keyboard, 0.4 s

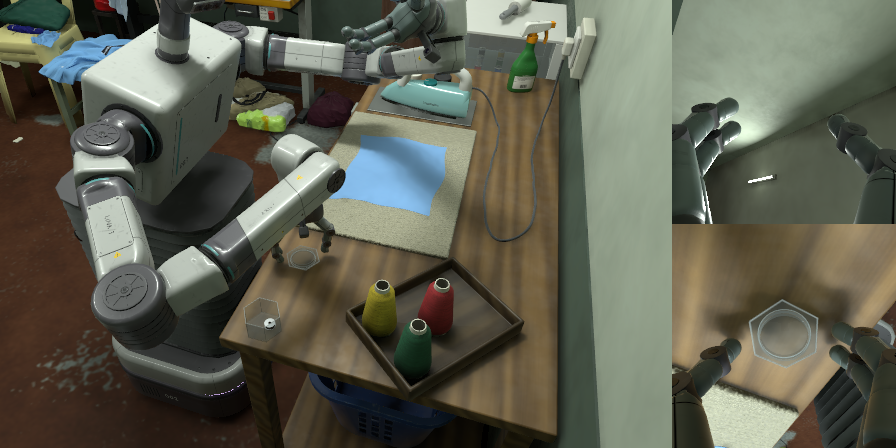R -74 770 766, 0 100 0, -98 0 -20, 80, tips 0 -48 146, 12 50 147, -12 50 147. L 56 282 772, -61 -27 -74, 62 -75 -24, 79, tips 0 49 145, 12 -48 147, -12 -47 147. Camera 800, 0 67 74, 100 0 0

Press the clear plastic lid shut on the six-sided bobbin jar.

R> a1 f13 x6 thumb 0 1 0 index 0 -3 0 middle 0 -4 0
